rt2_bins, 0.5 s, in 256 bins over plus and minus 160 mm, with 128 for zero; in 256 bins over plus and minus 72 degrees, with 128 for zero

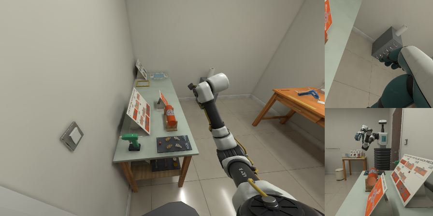R 515 -452 403, 14 -15 -98, 88 -43 19, 96, tips 15 -12 123, 21 106 124, 4 106 125, -13 107 122, -28 104 102. Base. Camera 73 -35 769, 75 -27 -61, -34 -94 0

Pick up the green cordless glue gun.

0 128 128 128 128 128 128 0 128 128 128 128 128 128 128 128 128 128 128 128 128 128 128 134 120 154
